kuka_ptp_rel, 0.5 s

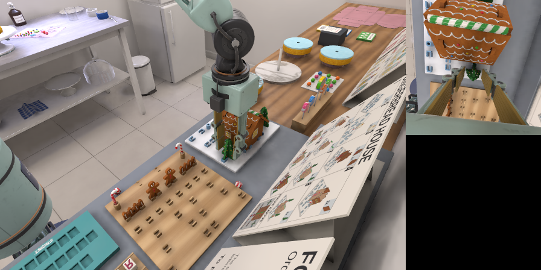R joints 44 42 99 0 39 -45, 602 -557 959, -1 0 -100, 1 -100 0, 53. Torso joints 160. Base. Camera 178 -880 1494, 52 53 -67, 67 -74 -6

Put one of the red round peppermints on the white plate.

PTP_REL {A1 0.12, A2 -4.82, A3 -0.64, A4 0.03, A5 5.15, A6 0.84}
